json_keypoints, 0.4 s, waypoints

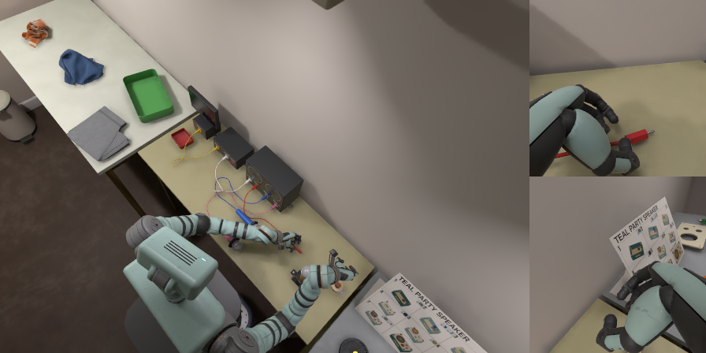R 534 -297 292, 66 30 -69, 26 -95 -17, 13, tips 14 21 90, 14 58 92, 5 36 63. L 522 -101 22, 5 -70 -71, -99 -11 5, 14, tips 14 -21 90, 14 -58 91, 5 -36 62. Base. Camera 73 -238 1464, 36 31 -88, 73 -68 6
{"right": {"points": [454.6, -332.8, 374.8, 529.6, -280.7, 295.2, 538.2, -312.4, 289.5], "thumb": [14.2, 21.0, 90.5], "index": [14.1, 57.7, 91.9], "middle": [5.3, 36.2, 62.6]}, "left": {"points": [516.4, -16.6, 107.5, 505.3, -102.7, 22.9, 538.7, -98.9, 21.3], "thumb": [14.4, -20.9, 90.1], "index": [14.1, -57.9, 91.5], "middle": [5.4, -36.4, 62.1]}, "base": [0.0, 0.0, 0.000]}

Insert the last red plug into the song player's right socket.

{"right": {"points": [454.4, -332.9, 374.9, 529.3, -280.5, 295.3, 538.1, -312.8, 289.5], "thumb": [13.4, 20.6, 90.3], "index": [14.1, 58.3, 92.4], "middle": [5.3, 36.2, 61.9]}, "left": {"points": [518.4, -35.6, 82.4, 507.3, -121.7, -2.2, 541.3, -117.7, -3.8], "thumb": [14.6, -20.6, 90.1], "index": [13.8, -57.9, 91.5], "middle": [5.5, -36.2, 61.7]}, "base": [0.0, -0.1, 0.000]}
